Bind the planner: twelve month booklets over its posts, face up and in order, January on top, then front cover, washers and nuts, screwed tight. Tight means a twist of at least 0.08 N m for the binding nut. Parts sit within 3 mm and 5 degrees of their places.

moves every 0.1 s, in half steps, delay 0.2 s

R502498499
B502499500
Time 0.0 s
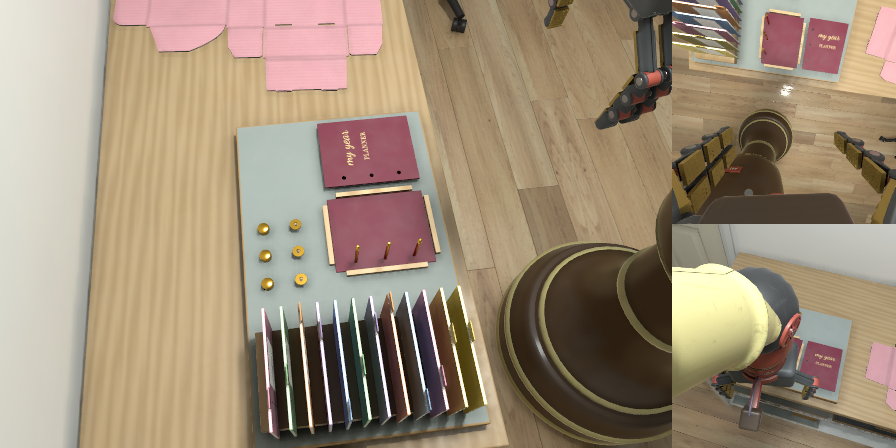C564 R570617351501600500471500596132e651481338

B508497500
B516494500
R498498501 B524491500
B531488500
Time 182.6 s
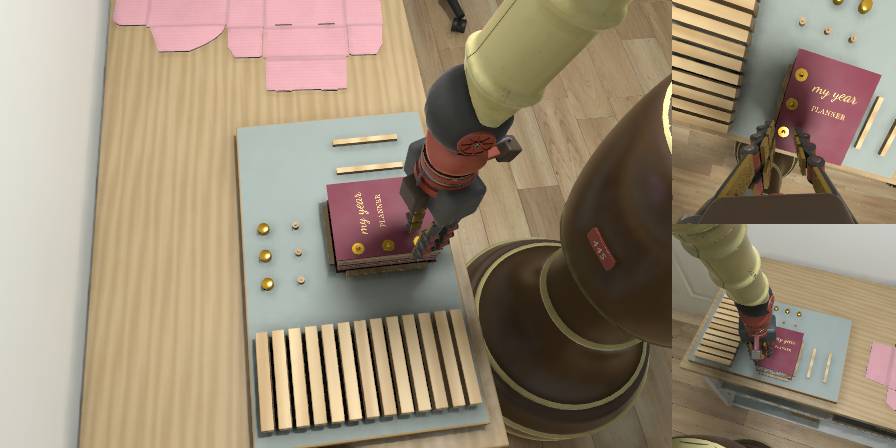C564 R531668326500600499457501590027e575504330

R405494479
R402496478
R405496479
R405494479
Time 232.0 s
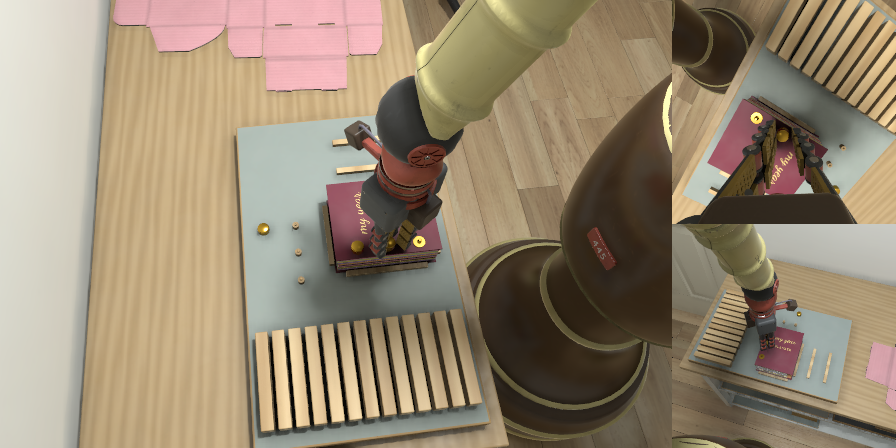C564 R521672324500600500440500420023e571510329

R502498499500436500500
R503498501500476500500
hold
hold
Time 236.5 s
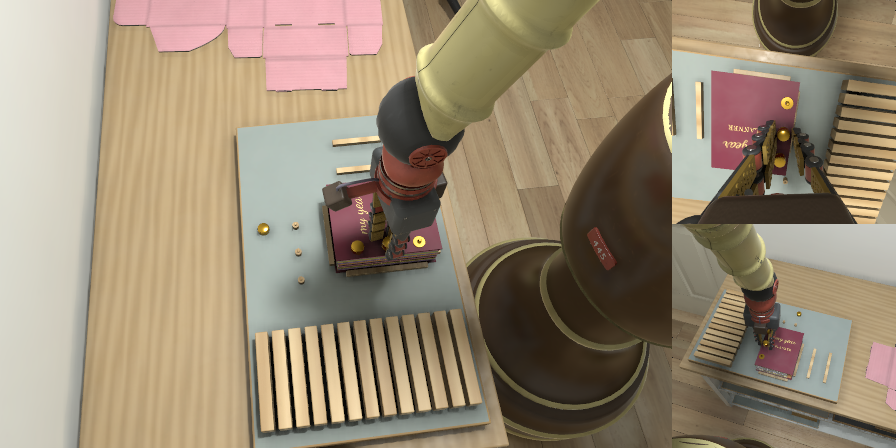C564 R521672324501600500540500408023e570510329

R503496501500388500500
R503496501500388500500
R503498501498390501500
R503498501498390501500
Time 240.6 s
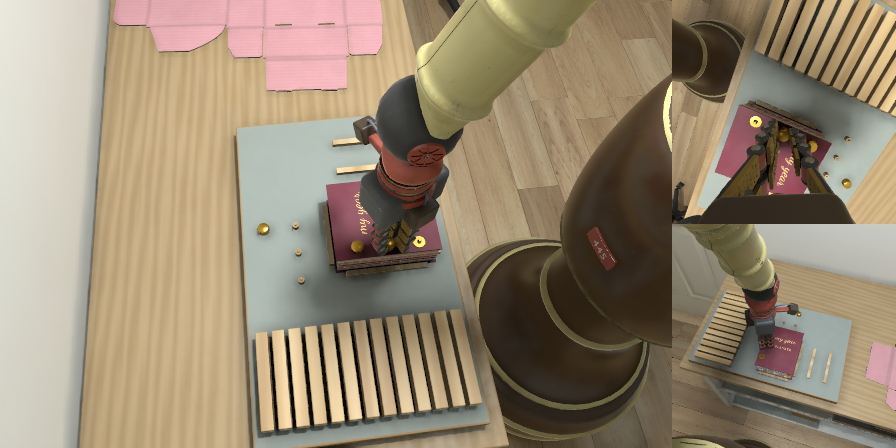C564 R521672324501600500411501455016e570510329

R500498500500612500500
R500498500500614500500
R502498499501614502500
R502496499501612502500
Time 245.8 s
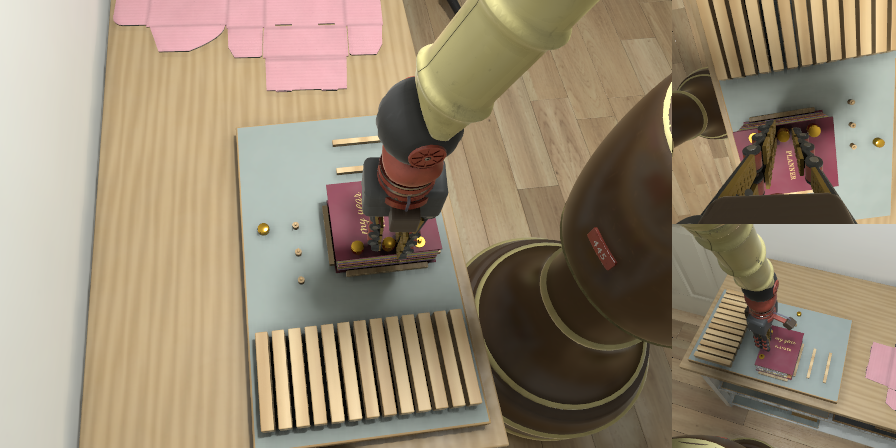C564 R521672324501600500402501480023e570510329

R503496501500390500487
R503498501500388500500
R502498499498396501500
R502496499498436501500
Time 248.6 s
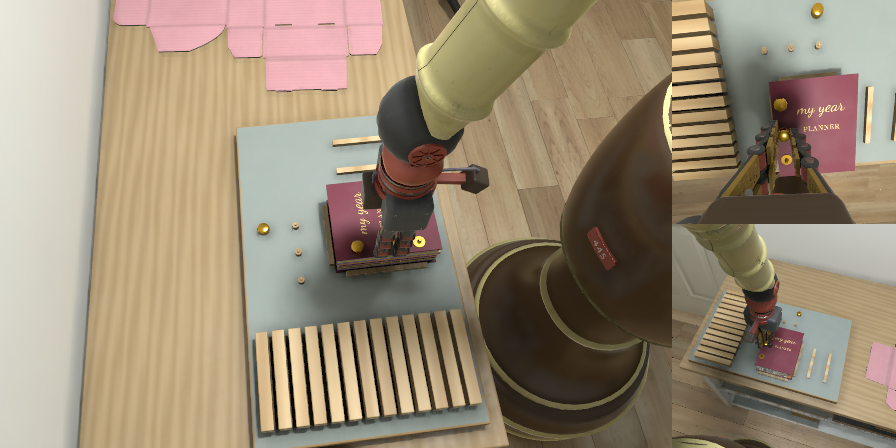C564 R521672325501600500514500599016e570510329

R502496499500612500500
R502496499499612503500
R502496499501612502500
R500496500500610500500
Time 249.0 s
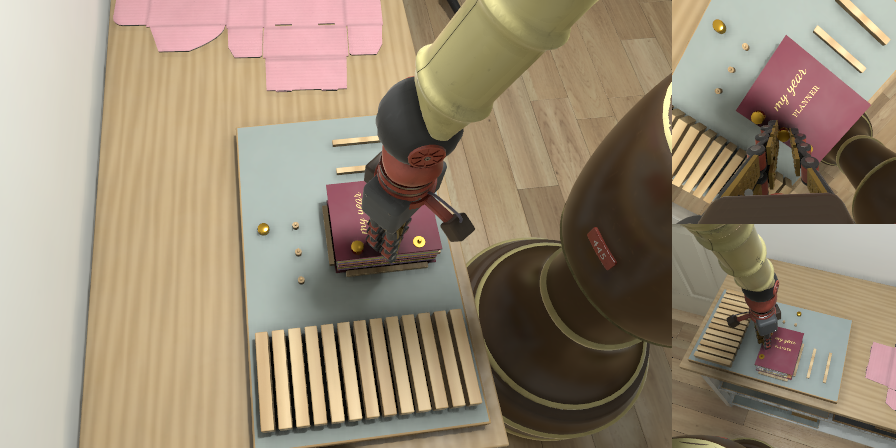C564 R521672324501600500584499555016e570510329

R500496500498610501500
R500496500498612501500
R500496500500612500500
R499496498500612500510
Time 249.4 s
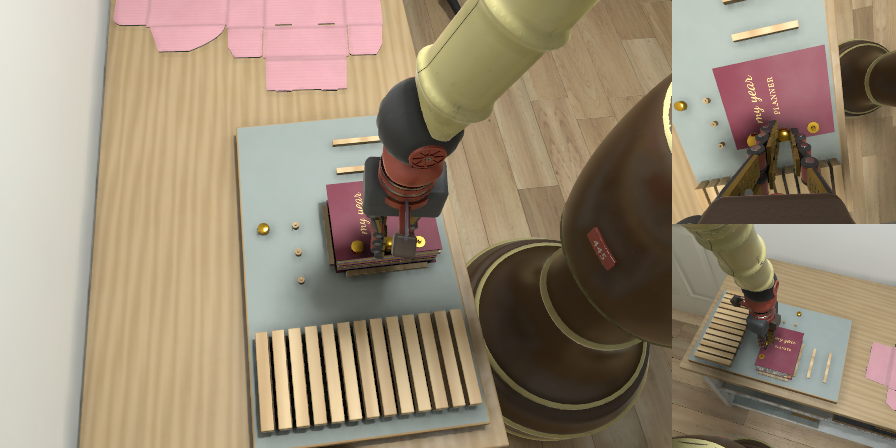C564 R521672324501600500597499475016e570510329

R500496500500612500507
R500496500500604500500
R500496500501564502500
R504498500500522500500
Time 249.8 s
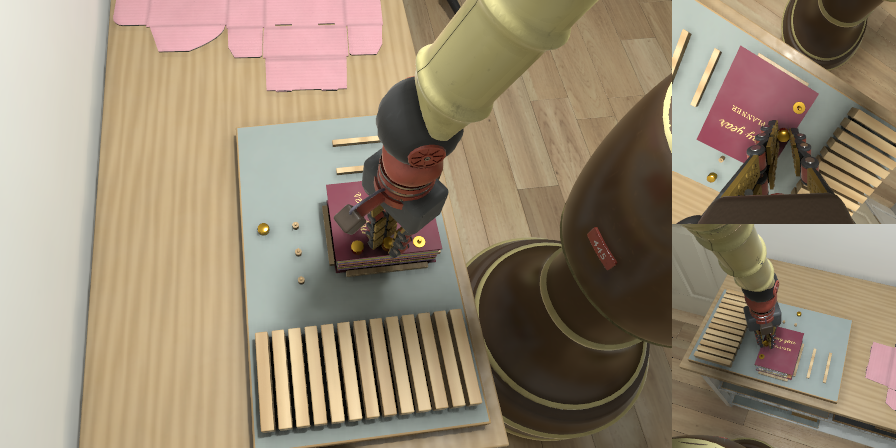C564 R521672324501600500555499416016e570510329

R504498500
R503496501500500500500
hold
hold
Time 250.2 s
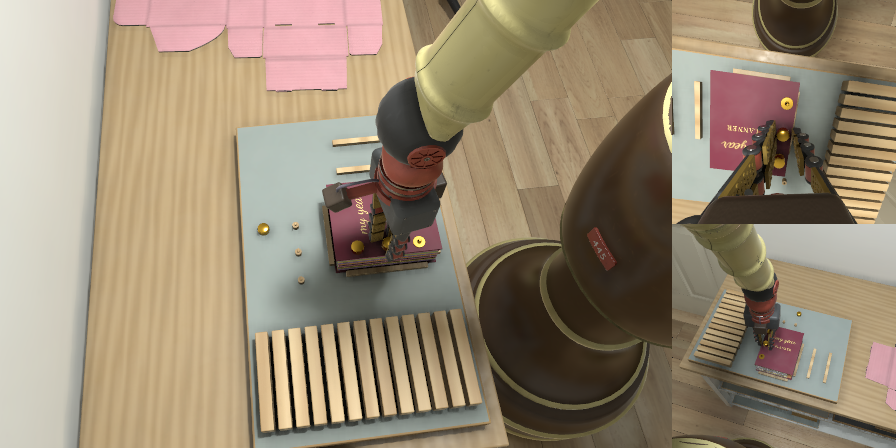C564 R521672324501600500529500404023e570510329

hold
R503498501500454500500
R503498501500406500500
R503498501500390500500
R503496501500390500500
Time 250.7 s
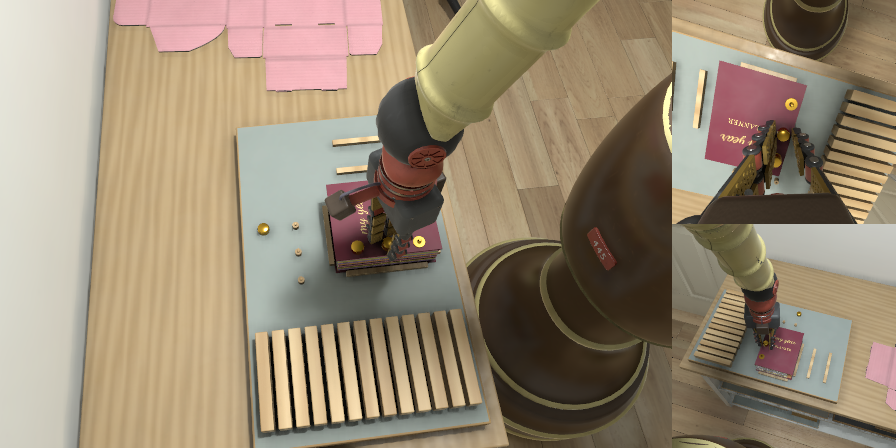C564 R521672324501600500550500414023e570510329

R503496501498388501500
R503498501498388501500
R501498502500390500500
R501496502501390502500
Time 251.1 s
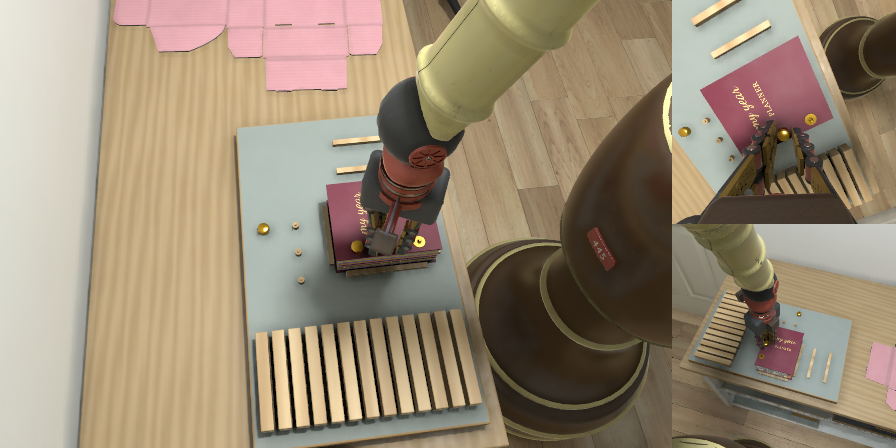C564 R521672324501600500599499490023e570510329

R501496502500388500500
R503498501500388500500
R500498500500388500500
R501496502500390500500
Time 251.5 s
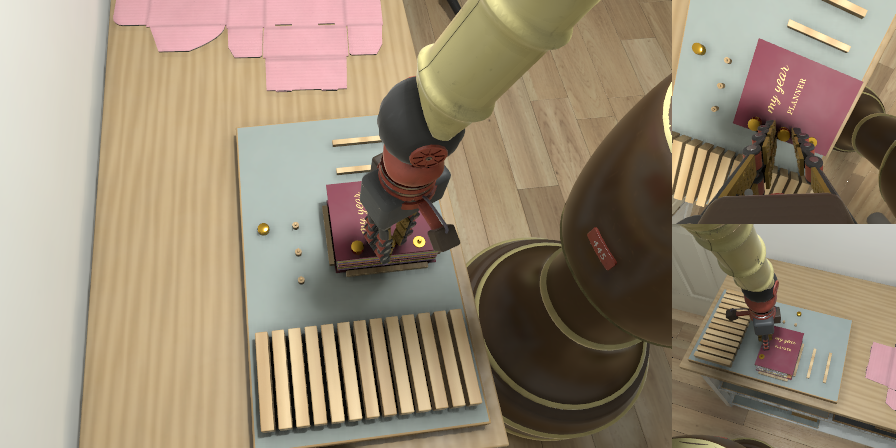C564 R521672324501600500574500567023e570510329

R501496502500390500500
R503496501500388500500
R502498499500388500500
R500498500500390500500
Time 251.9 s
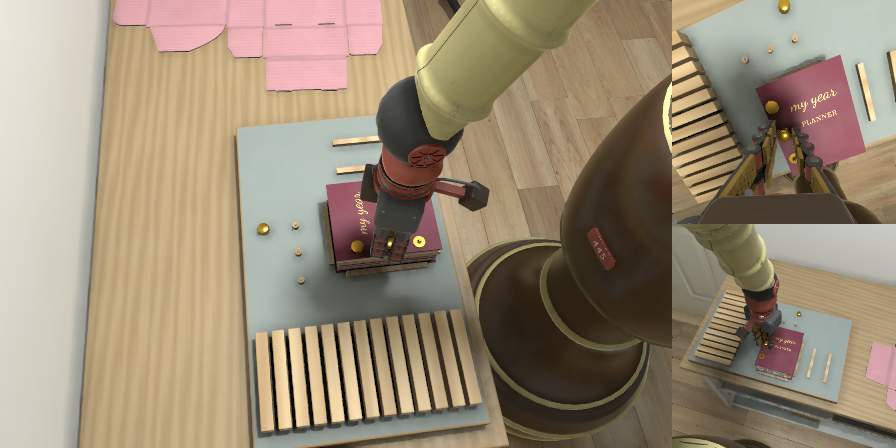C564 R521672324501600500511500599023e571510329

R500498500500390500500
R501496502498388501500
R503496501498388501500
R503496501501388502500
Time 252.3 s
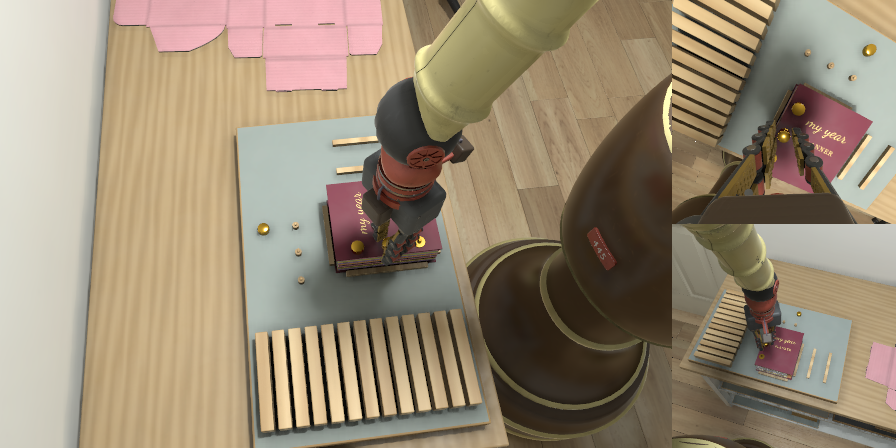C564 R521672324501600500426501567023e570510329

R502498499501388502500
R500498500500390500500
R500496500500390500500
R500496500501388502500
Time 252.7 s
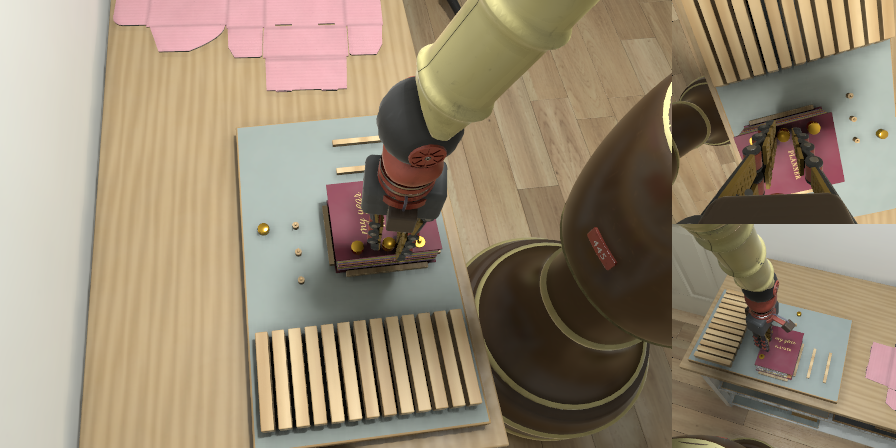C564 R521672324501600500400501490023e570510329

R503496501501388502500
R504496500500390500486
R502496499500390500500
R502498499500396500500
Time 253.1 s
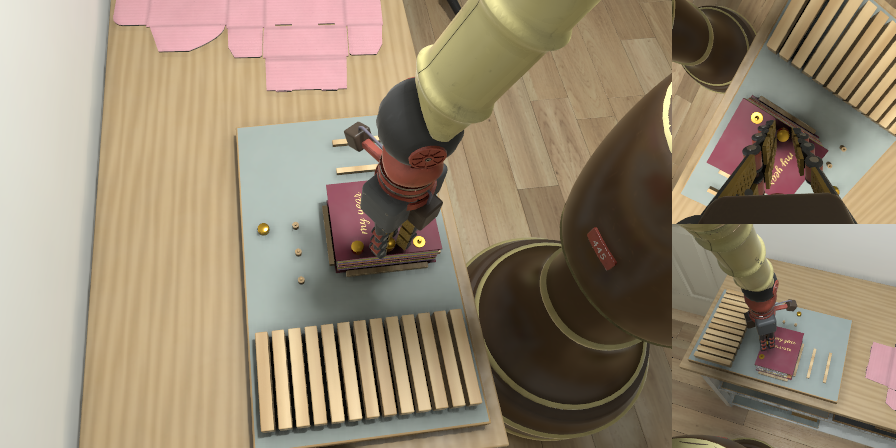C564 R521672324501600500440500420023e571510329

R503498501500434500500
hold
hold
hold
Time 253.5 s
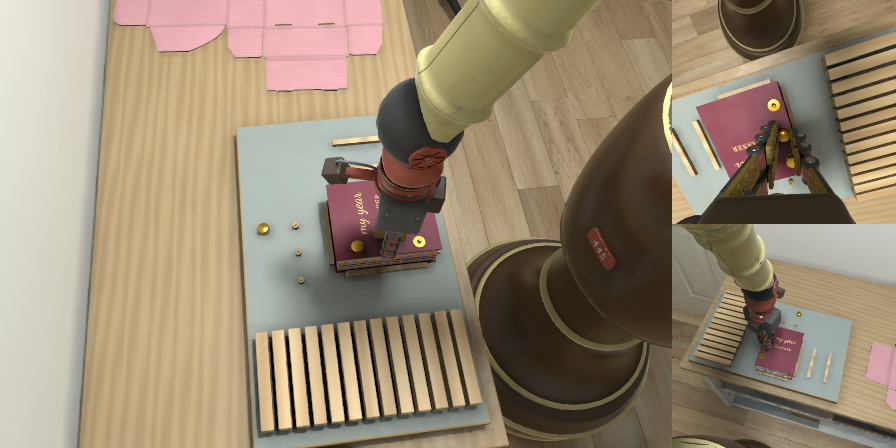C564 R521672324501600500486500401017e571510329

hold
hold
R500496500498544501500
R500496500498588501500
R500496500500606500500
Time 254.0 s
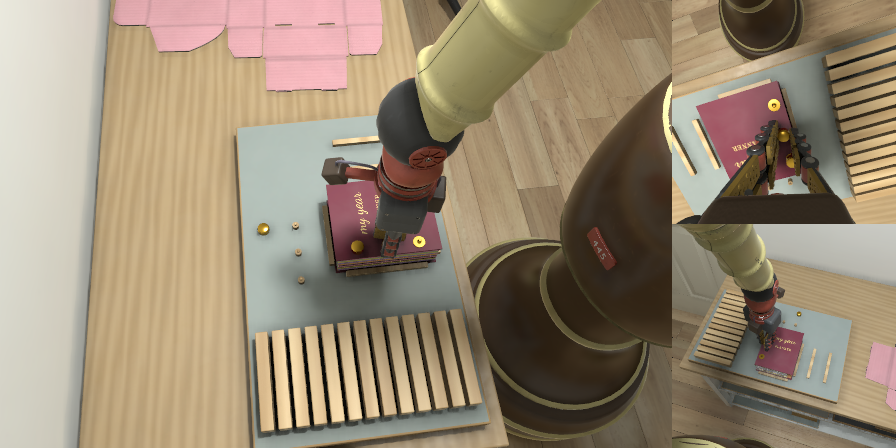C564 R521672324501600500482500402016e571510329

R500496500500608500500
R500496500500608500500
R500496500500606500500
R500496500500606500500
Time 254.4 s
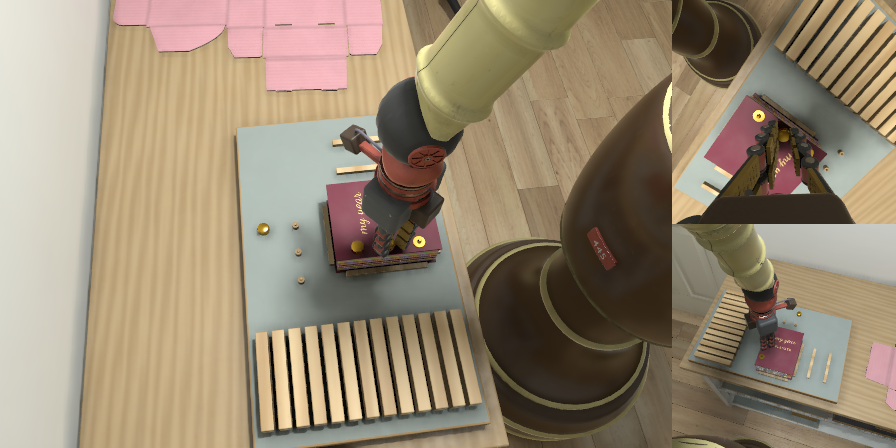C564 R521672324501600500418500443016e570510329

R500496500500608500500
R500496500500608500500
R500496500500606500500
R500496500498606501500
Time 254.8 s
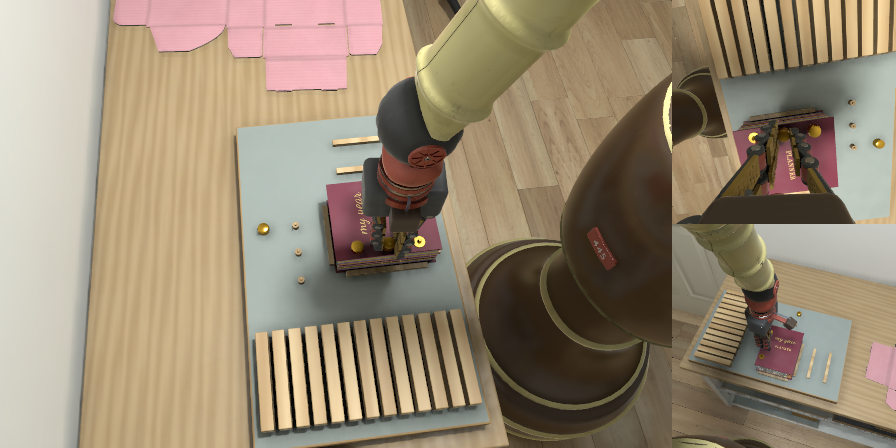C564 R521672324501600500402501520016e570510329

R500496500498608501500
R500496500500608500500
R500496500500606500500
R500496500500606500500
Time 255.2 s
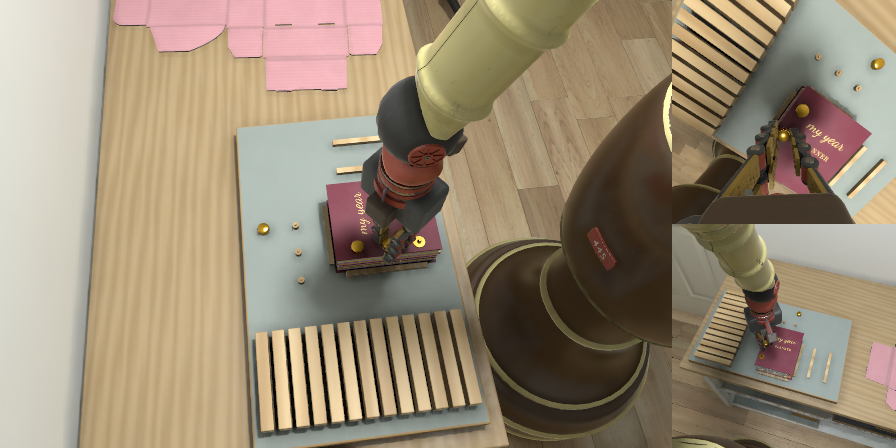C564 R521672325501600500446500584016e570510329

R500496500498608501500
R502496499499608503500
R502496499501608502500
R500496500500606500500
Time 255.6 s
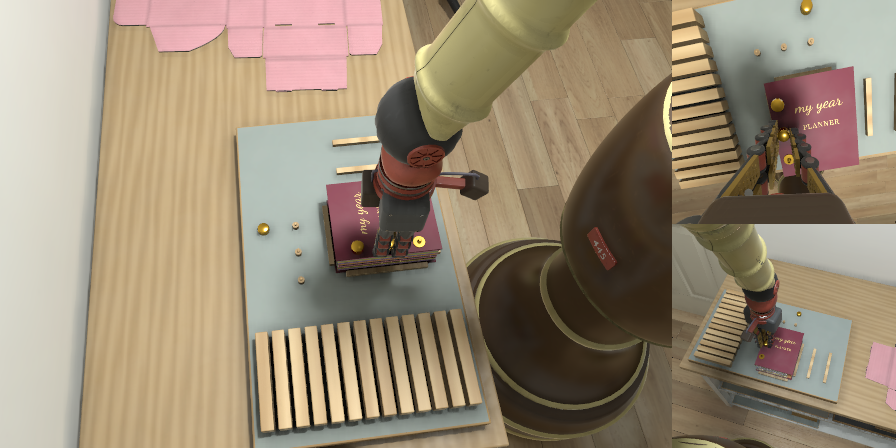C564 R521672325501600500524500597016e570510329

R500496500498606501500
R500496500500608500500
R500496500500608500500
R500496500500608500500
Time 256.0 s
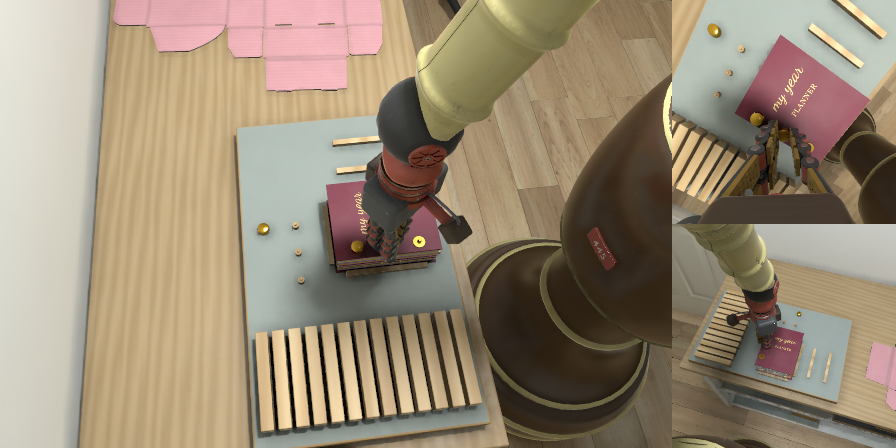C564 R521672324501600500586499551016e570510329

R502496499499608503500
R502496499501606502500
R500496500500600500500
R500496500500564500500
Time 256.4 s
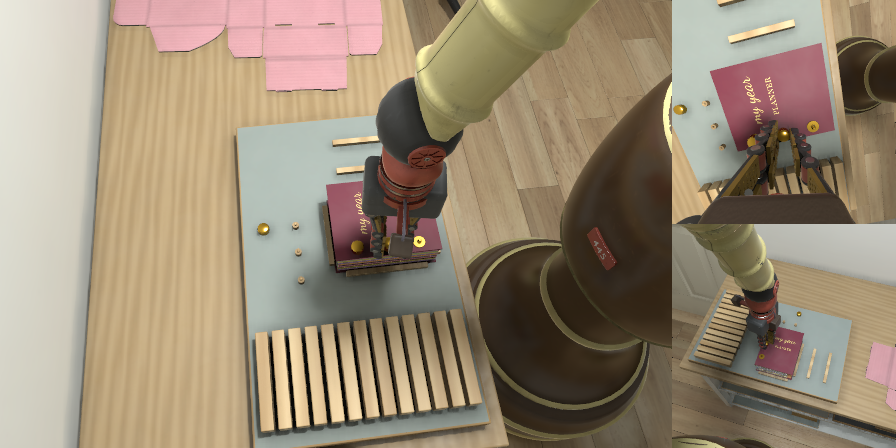C564 R521672324500600500596500473016e570510329

hold
hold
hold
R503496501500546500500
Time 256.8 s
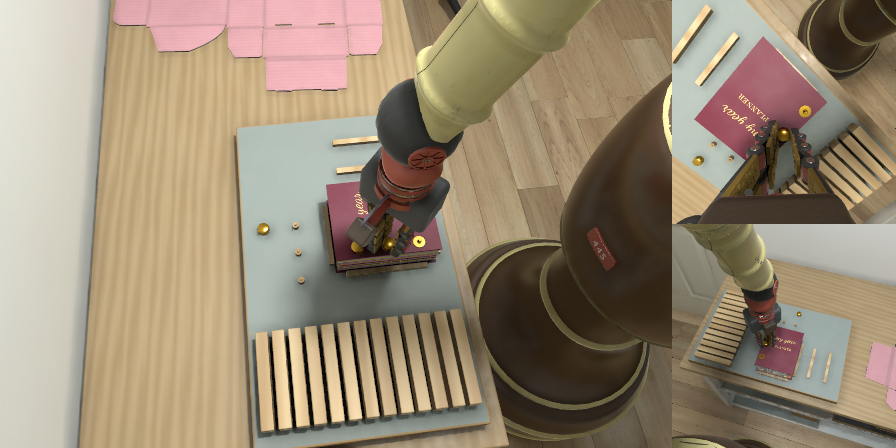C564 R521672324501600500579500439016e570510329

R502498499500584500500
R500498500498564501500
hold
R502498499500504500500
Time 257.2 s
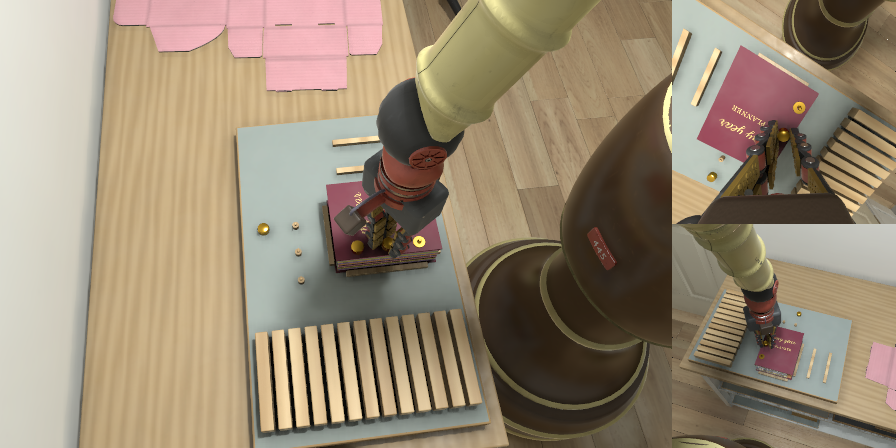C564 R521672324501600500552500414017e570510329

hold
hold
R502496499500500500510
R502496499500500500507
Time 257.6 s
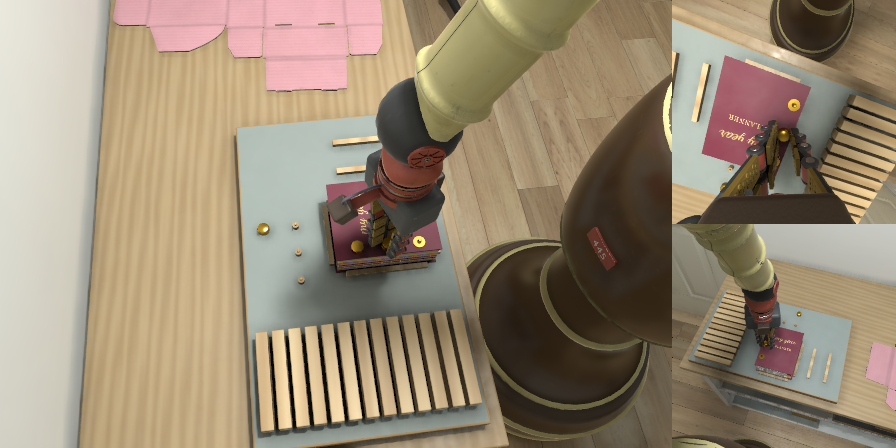C564 R521672324501600500548500412016e570510329

hold
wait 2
R503498501
hold
hold
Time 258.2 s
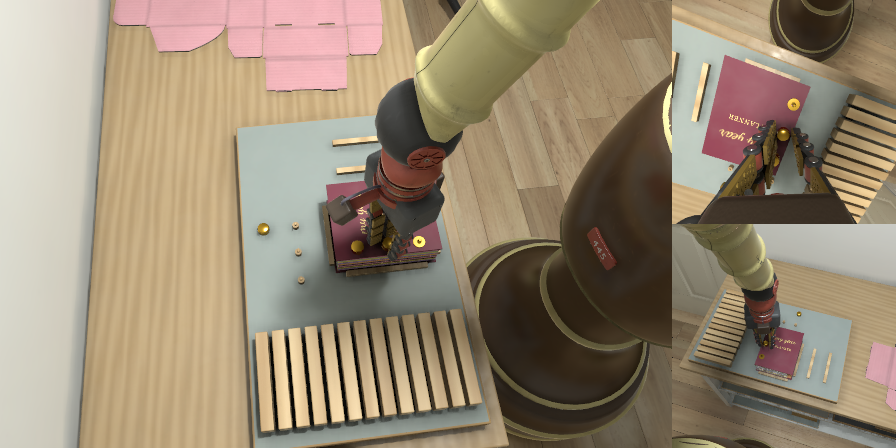C564 R521672324501600500548500412023e570510329

hold
R503496501500458500500
R503496501499416503500
R503498501498400501500
R503498501500398500500
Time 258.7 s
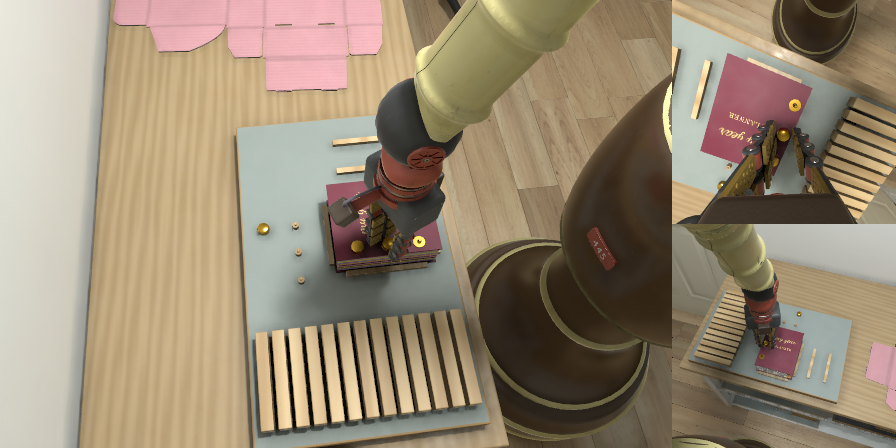C564 R521672324501600500565500424023e571510329

R501496502500398500500
R501496502500398500485
R501496502501398502500
R503498501501406502500
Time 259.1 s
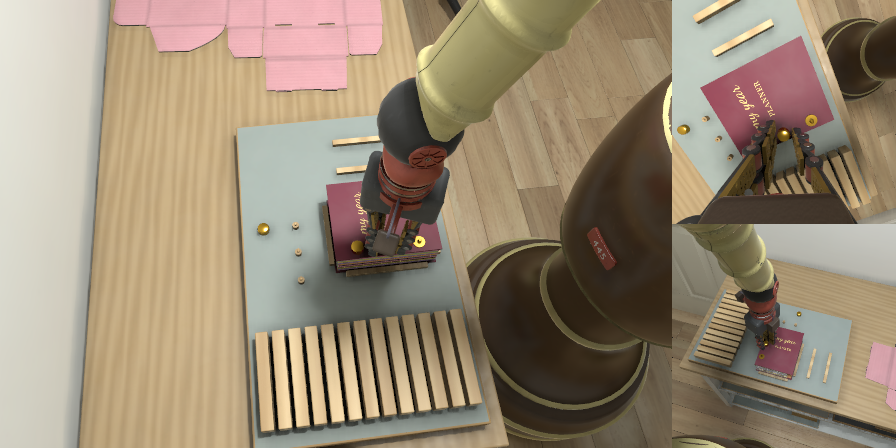C564 R521672324501600500600499490023e570510329

R503498501500442500500
R502496499500478500500
R500496500
hold
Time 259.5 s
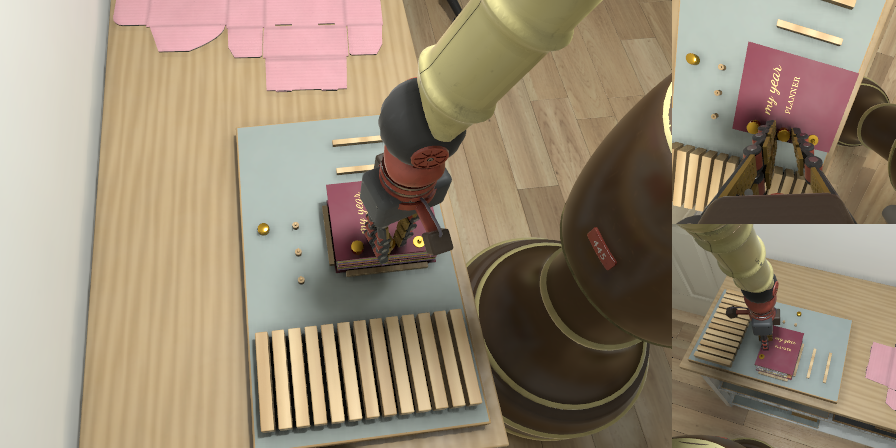C564 R521672324500600500590500544017e571510329

hold
hold
R500496500500534500500
R500496500500564500500
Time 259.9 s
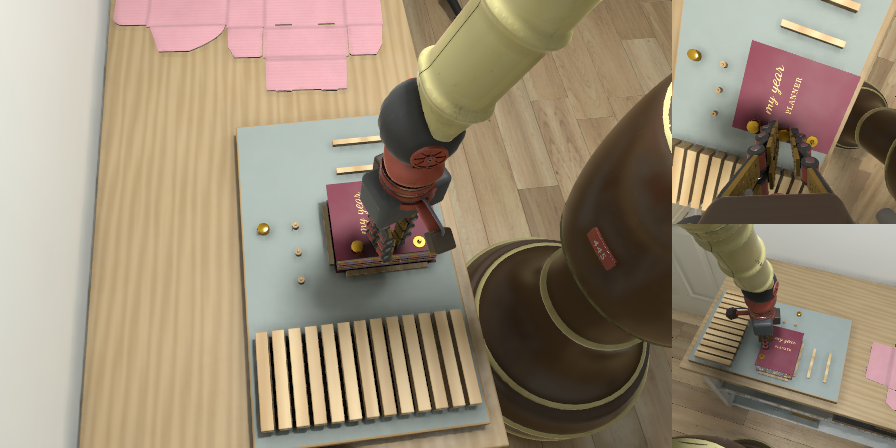C564 R521672324500600500590500544016e571510329

R500496500498548501500
hold
hold
R500496500500518500500
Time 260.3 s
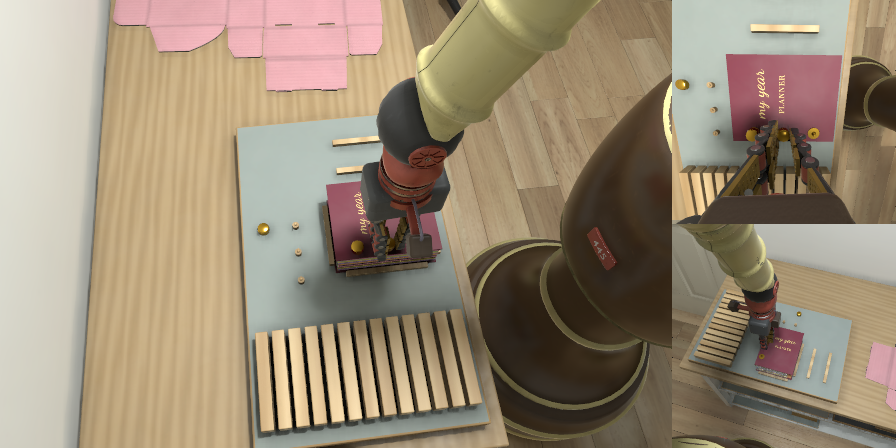C564 R521672324501600500599499515016e571510329

R500496500500532500500
R500496500501524502500
hold
hold
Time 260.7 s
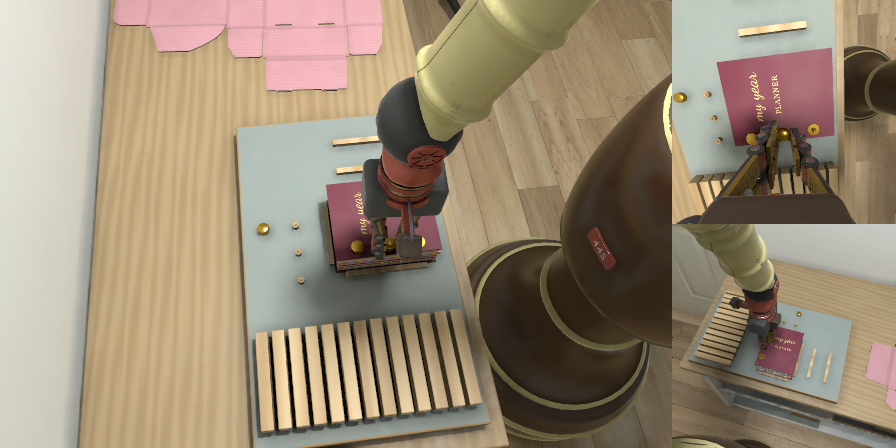C564 R521672324501600500600499501016e570510329

hold
R500496500500524500500
R500496500500544500500
R500496500498534501500
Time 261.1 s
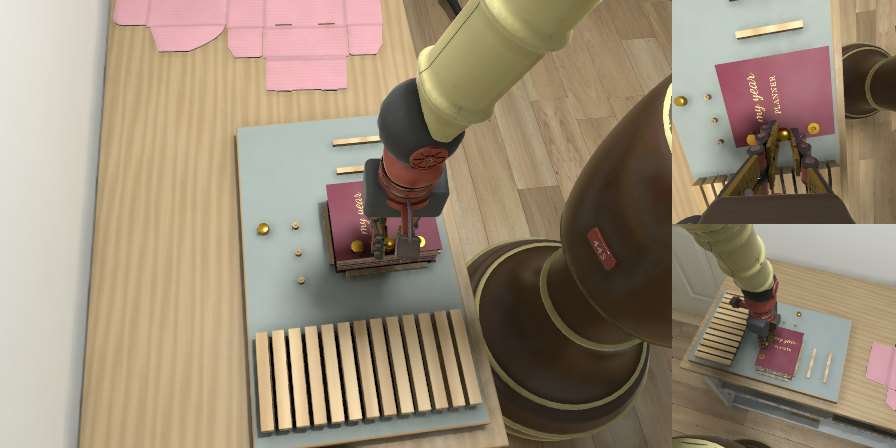C564 R521672324501600500600499493016e570510329

hold
hold
R500496500501538502500
R500496500500570500500
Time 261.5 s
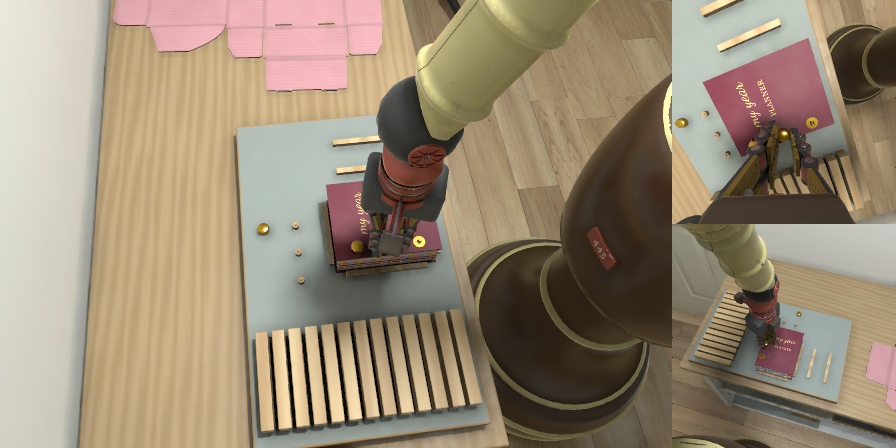C564 R521672324501600500598499479016e570510329

R500496500500552500500
R500496500500520500500
hold
hold
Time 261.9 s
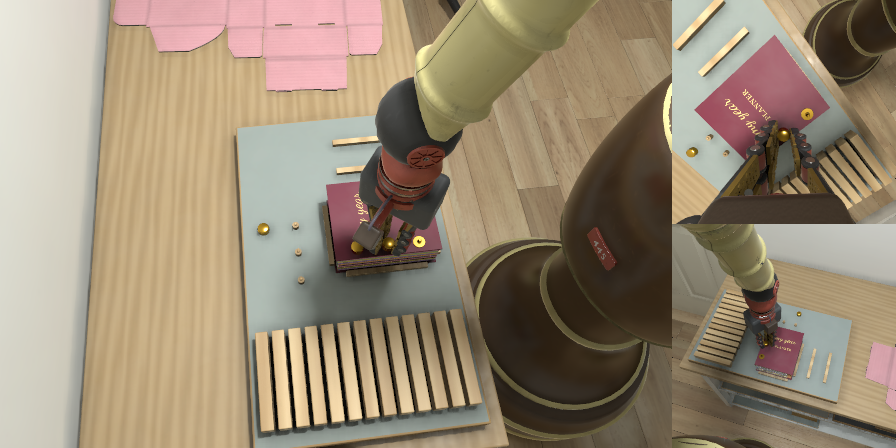C564 R521672324501600500585499448016e570510329

R502496499501500502510
Re485498500
hold
hold
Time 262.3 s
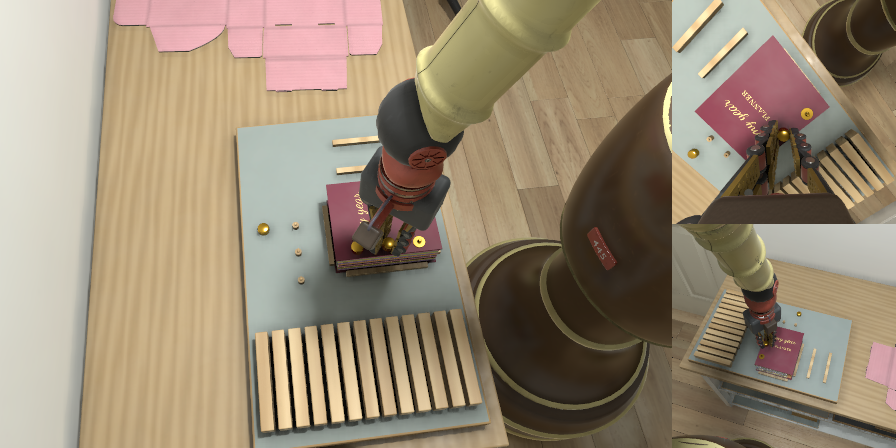C564 R521672324501600500585500447016e570510329

hold
R503498501
hold
hold
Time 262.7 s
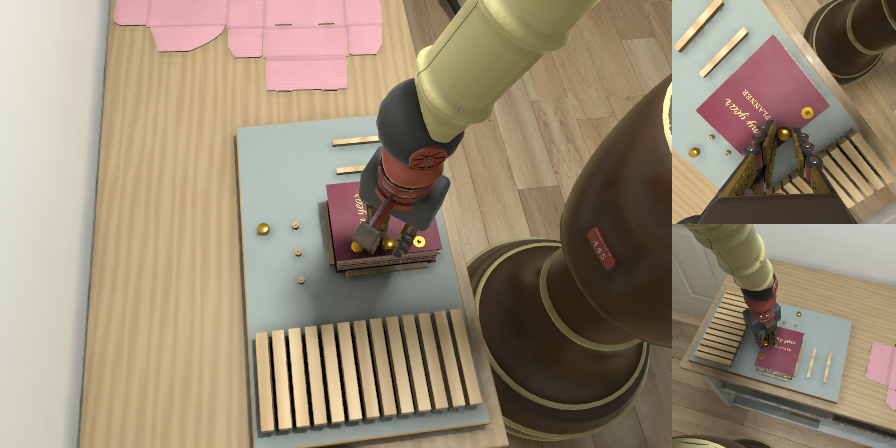C564 R521672324500600500585500447026e570510329

R503496501
R503490501500492500500
R503482501500484500500
R498472501498476501500
R491468504498468501500
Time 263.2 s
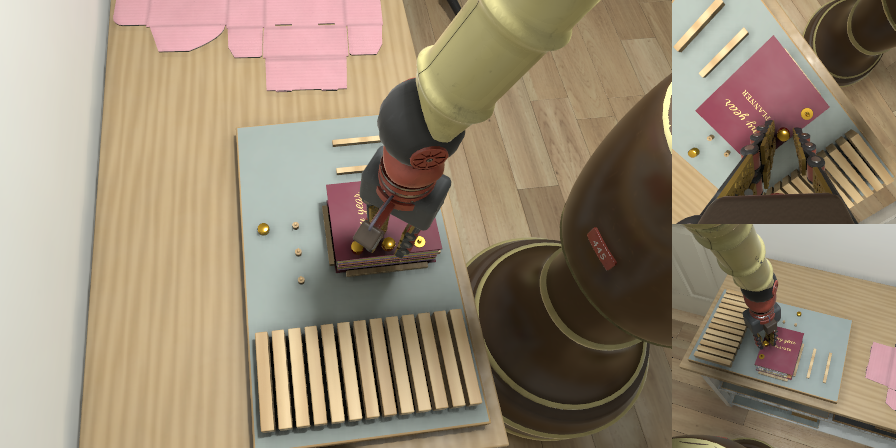C564 R521672324500600500586500449026e570509329

R467476509500462500500
R442490516502460499500
R426496520500462500500
R424498521500462500500
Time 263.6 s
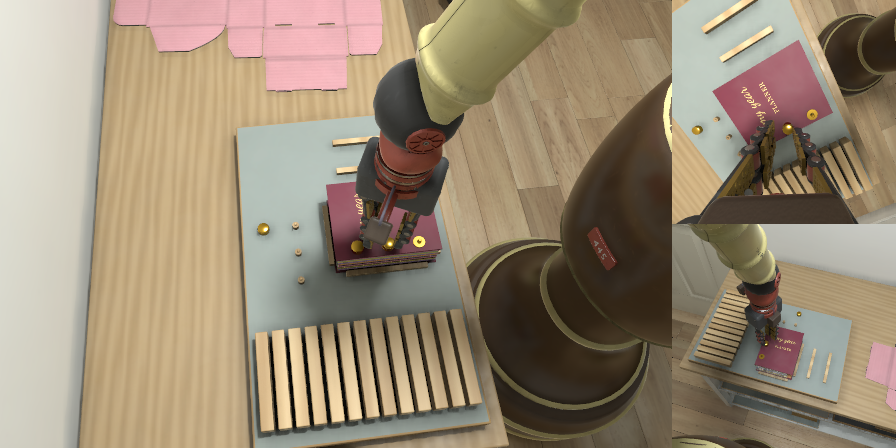C564 R516666325500600500596500473026e570508330

R427496522500462500500
R429496521500462500500
R428496519501460502500
R428496519501460502500
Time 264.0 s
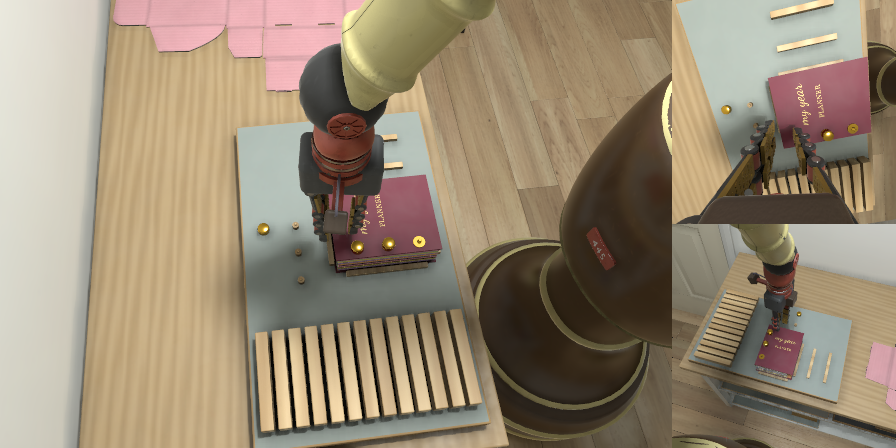C564 R499667330501600500600499502026e562514333

R426496520501462502500
R428498519499462503500
R440508516499462503500
R453522513501462502500
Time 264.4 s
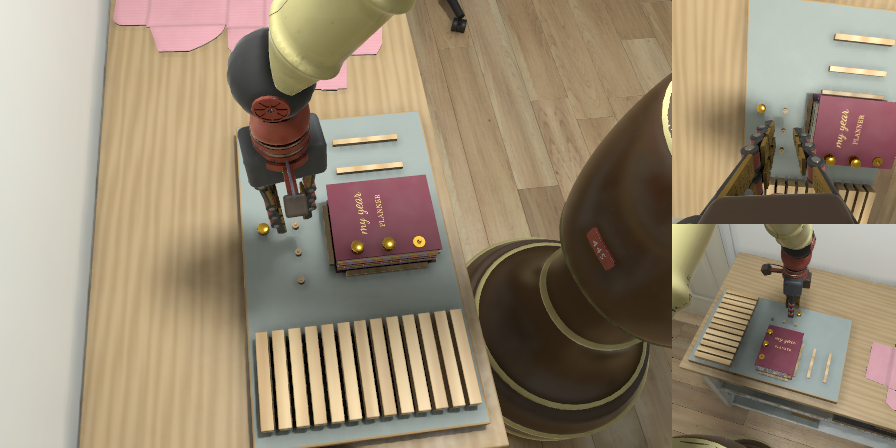C564 R483667334501600500595499531026e554521336

R474542506501462502500
R494554500501464502500
R504548500501472502500
R504532500501482502500
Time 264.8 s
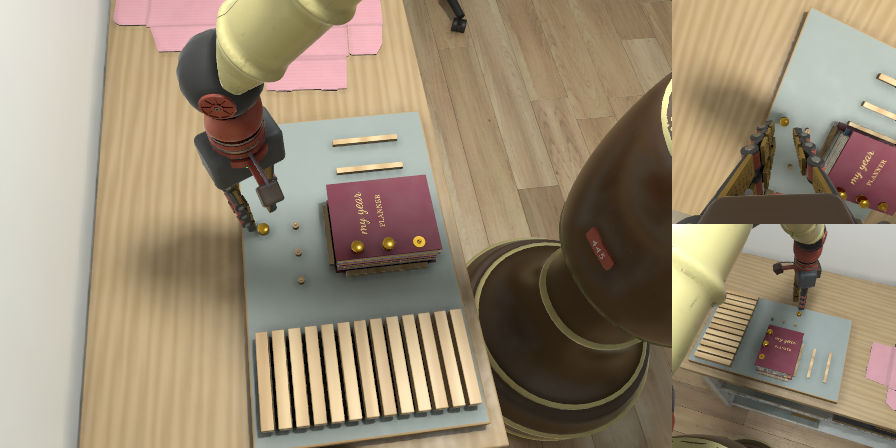C564 R474672337501600500584499554026e549528336

R502514499499490503500
hold
R502496499
hold
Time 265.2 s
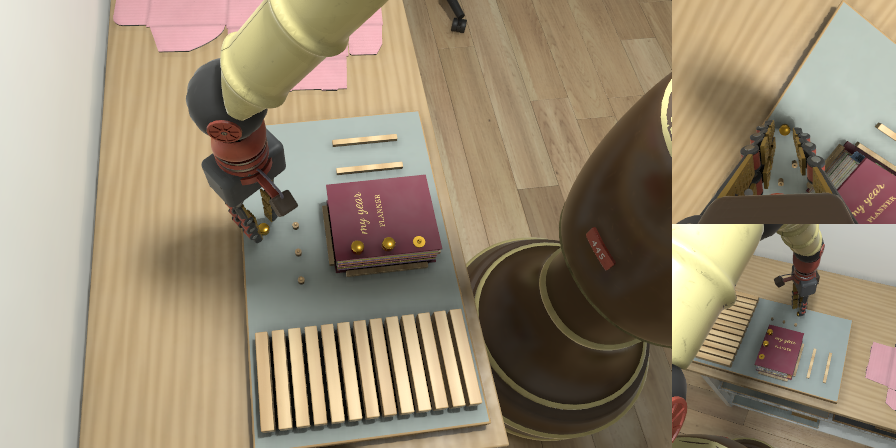C564 R474681337501600499574500567026e546534337

hold
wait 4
R502508499
R503518501
R504524500
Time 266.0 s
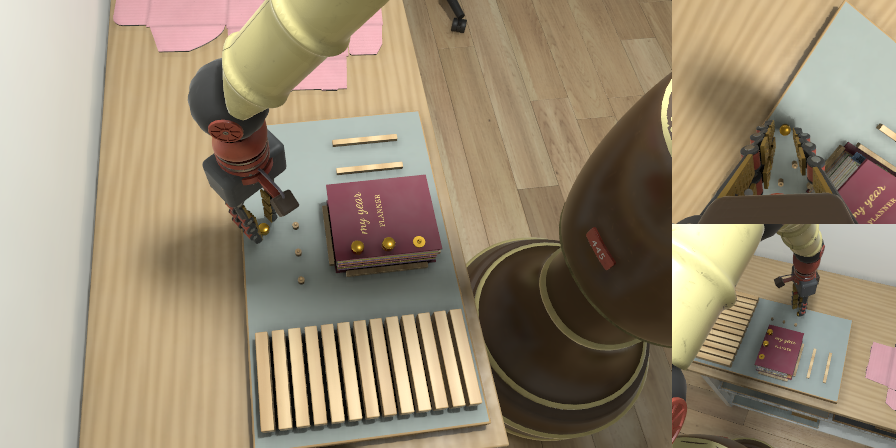C564 R474681337500600499574500567026e546534337

R503518501
R504510500
hold
hold
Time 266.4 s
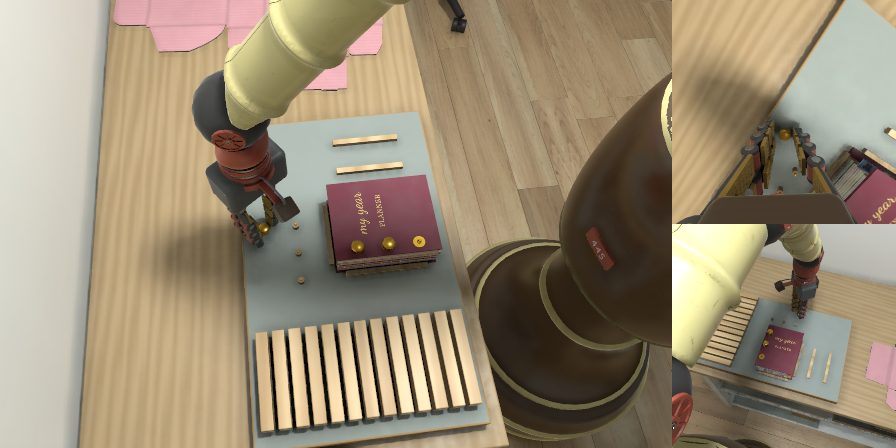C564 R474685337501600499574500567026e544537337

R502496499500500500484
hold
hold
hold
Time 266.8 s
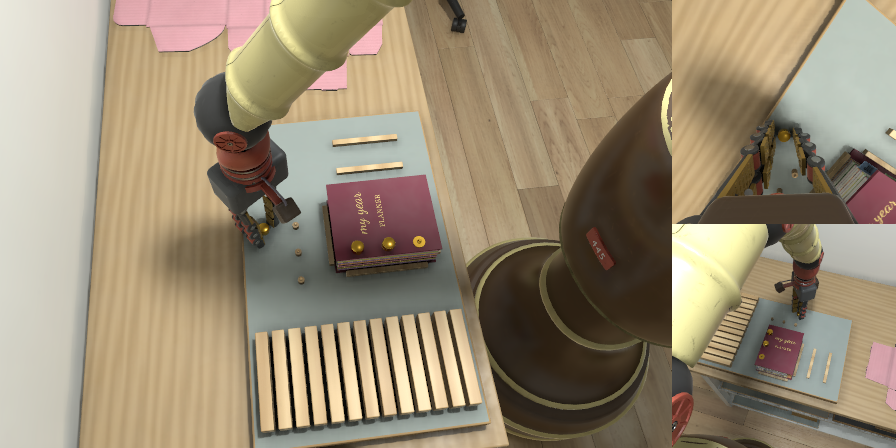C564 R474686337501600499574500567026e544537337

hold
hold
hold
R504496498500500500493
